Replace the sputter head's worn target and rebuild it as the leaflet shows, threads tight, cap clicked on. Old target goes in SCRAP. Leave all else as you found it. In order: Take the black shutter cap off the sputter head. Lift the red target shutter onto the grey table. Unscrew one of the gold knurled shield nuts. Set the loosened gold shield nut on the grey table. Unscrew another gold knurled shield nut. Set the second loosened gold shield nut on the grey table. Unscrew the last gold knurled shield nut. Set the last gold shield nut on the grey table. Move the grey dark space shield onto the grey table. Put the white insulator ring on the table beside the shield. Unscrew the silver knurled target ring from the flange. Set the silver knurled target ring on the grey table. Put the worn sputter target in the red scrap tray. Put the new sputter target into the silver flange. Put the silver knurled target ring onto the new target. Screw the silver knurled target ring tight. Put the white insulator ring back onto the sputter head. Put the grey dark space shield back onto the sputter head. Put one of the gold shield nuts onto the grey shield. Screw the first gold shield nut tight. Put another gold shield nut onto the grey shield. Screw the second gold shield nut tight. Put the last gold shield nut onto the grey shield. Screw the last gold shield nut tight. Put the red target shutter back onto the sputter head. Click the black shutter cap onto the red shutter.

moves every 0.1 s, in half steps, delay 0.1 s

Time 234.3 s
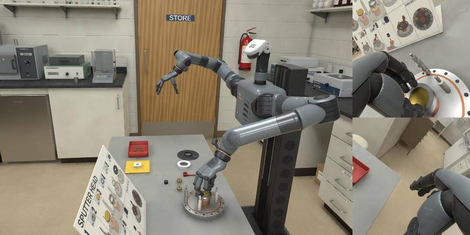C519 R489598653500600501401500489096t517487622i529606623m506607625r482607621e576565718 L531651473500600500582500558031t517477624i526430625m506430625r487460567e634568477

L498500501501422498500
L498502499501398498500
L498502499501386498500
L499500502501384498500
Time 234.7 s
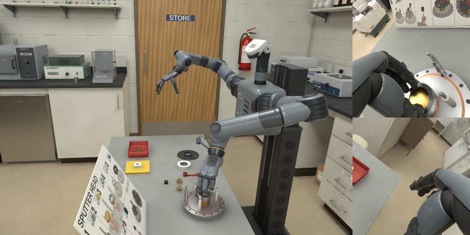C519 R489597653500600501401500489096t517487622i529606623m506607625r482607621e576565718 L531650473499600501531499595031t517477624i526430625m506430625r487460567e622566474

L499500504501382496500e384492502
L501500504501380496500
L499498502501380496500
L501502502503382497500
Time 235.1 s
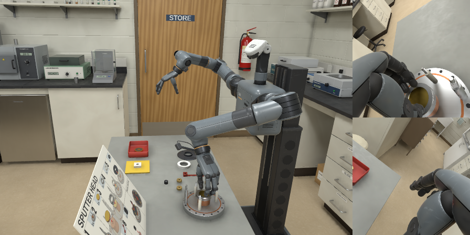C519 R489598653500600501401500489096t517487622i529606623m506607625r482607621e576565718 L531650473499600500446500584031t517477624i526430625m506430625r487460567e598565474

L499500504502382499500
L499500502502382499500
L500500500502382499500e479516503
L502500501502382499500
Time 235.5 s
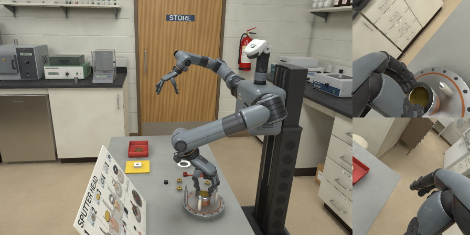C519 R489598653500600501401500489096t517487622i529606623m506607625r482607621e576565718 L531650473500600499401500512030t517477624i526430625m506430624r487460567e586569476

L500498500504382501500
L501498498504382501500
L501498496504382501500
L501498496504382501500
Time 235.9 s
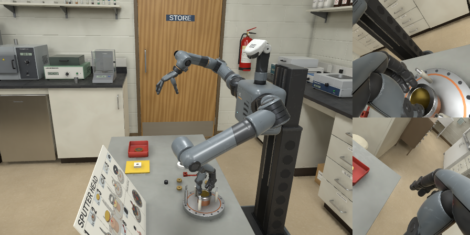C519 R489598653500600501401500489096t517487622i529606623m506607625r482607621e576565718 L531650474500600499428500431031t517477624i526430625m506430625r487460567e588572474

L501498496502380501500
L501498498502380501500
L501498498501382502500
L501500498501382502500
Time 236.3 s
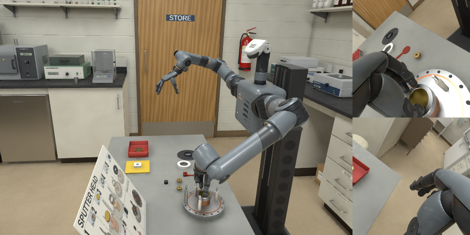C519 R489598653500600501401500489096t517487622i529606623m506607625r482607621e576565718 L531651474501600499519499402031t517477624i526430625m506430625r487460567e609569472

L501500498501380502500
L501500498501382502500e596480522
L500498500501392502500
L500498500501404504500
